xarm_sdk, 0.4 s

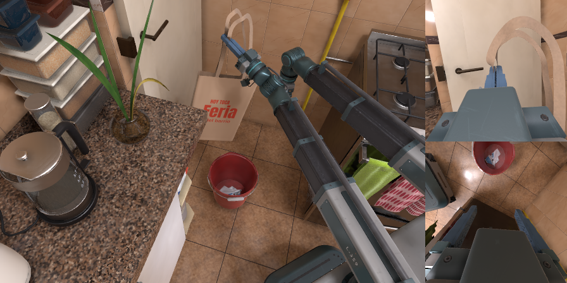R 786 -114 793, -1 -3 -100, 94 -34 0, 80. L 910 115 1105, 91 27 31, 29 -96 -1, 1. Camera 143 570 1717, 52 -28 -81, -46 -89 2
right.set_servo_cartesian([785.9, -113.8, 792.9, 179.8, 1.8, 70.2])
right.set_gripper_position(847)
left.set_servo_cartesian([910.0, 114.9, 1105.2, -2.0, -71.8, -161.3])
left.set_gripper_position(10)

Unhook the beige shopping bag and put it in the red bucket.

right.set_servo_cartesian([785.9, -113.8, 792.6, 179.8, 1.8, 70.2])
left.set_servo_cartesian([902.5, 115.5, 1104.0, -2.0, -71.8, -160.9])
left.set_gripper_position(0)
